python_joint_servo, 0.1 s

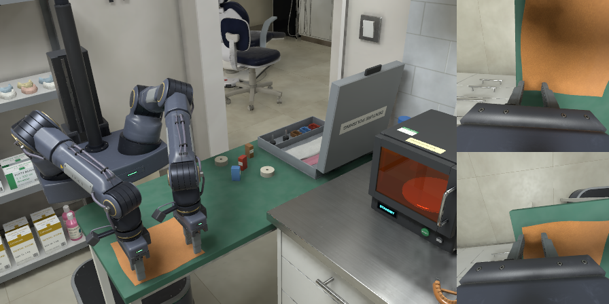R joints -6 69 10 47 -31 70 -68, 650 -103 26, 0 0 -100, -100 -1 0, 35. L joints -11 72 6 45 -27 71 -65, 647 61 27, 0 0 -100, -100 -1 0, 35. Torso joints 533. Base. Camera 1485 -289 804, -76 44 -48, 53 85 -6
right.servo_j([-0.101, 1.211, 0.176, 0.826, -0.549, 1.229, -1.194])
right.gripper.move(0.035)
left.servo_j([-0.192, 1.252, 0.111, 0.777, -0.476, 1.239, -1.139])
left.gripper.move(0.035)
torso.move(0.533)
base.move(0.000, 0.000, 0.000)

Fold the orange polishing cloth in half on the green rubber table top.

right.servo_j([-0.097, 1.222, 0.174, 0.831, -0.552, 1.210, -1.192])
left.servo_j([-0.188, 1.263, 0.109, 0.784, -0.478, 1.219, -1.137])
